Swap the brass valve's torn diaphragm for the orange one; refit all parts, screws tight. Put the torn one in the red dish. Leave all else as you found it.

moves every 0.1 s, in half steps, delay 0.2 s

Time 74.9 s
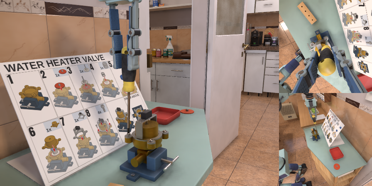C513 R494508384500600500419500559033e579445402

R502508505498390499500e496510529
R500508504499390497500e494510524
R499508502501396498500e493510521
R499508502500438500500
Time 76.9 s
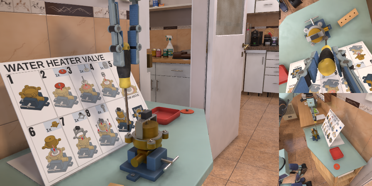C513 R494506385500600500432500427033e577449410

R503496484502610501500
R504496482502610501500
R505498485500610500500
R506500485499614502500
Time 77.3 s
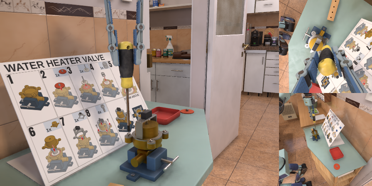C513 R495505381500600501400500490033e578447405

R509498484499614502500
R512498483500612500500
R512498488500610500500
R513500490502610501500
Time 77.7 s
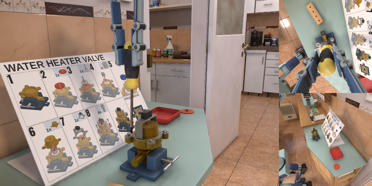C513 R496505378500600500428500569033e581444400

R517498492500612500500
R517500492500612500500
R517500496500612500500
R518500499500614500500
